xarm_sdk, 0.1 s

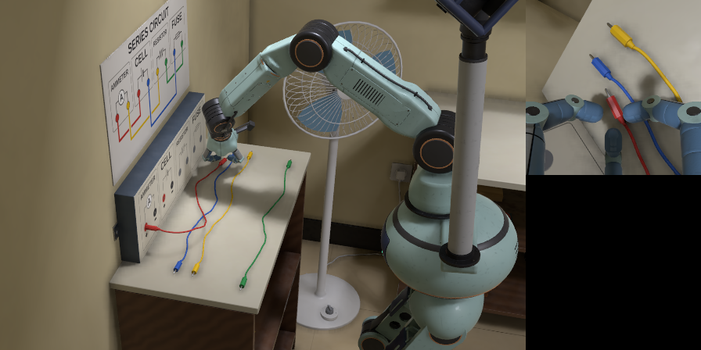R 575 -216 38, 9 -56 -82, -13 81 -57, 23, tips 0 -20 133, 17 10 133, -17 10 133. Base. Camera 86 1525 1122, 18 -82 -54, -97 -22 2
arm.set_servo_cartesian([574.8, -216.0, 37.6, -145.5, -0.1, -170.7])
arm.set_gripper_position(138)
arm.move_thumb(0.0, -19.9, 132.5)
arm.move_index(16.6, 9.7, 132.7)
arm.move_middle(-16.9, 9.8, 132.8)
base.move(0.0, 0.0, 0.0)

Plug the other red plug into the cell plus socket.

arm.set_servo_cartesian([587.0, -217.3, 21.6, -145.5, -0.1, -169.2])
arm.set_gripper_position(141)
arm.move_thumb(0.0, -19.8, 132.7)
arm.move_index(16.9, 9.8, 132.8)
arm.move_middle(-16.7, 9.7, 132.7)
base.move(-0.1, -0.1, 0.0)
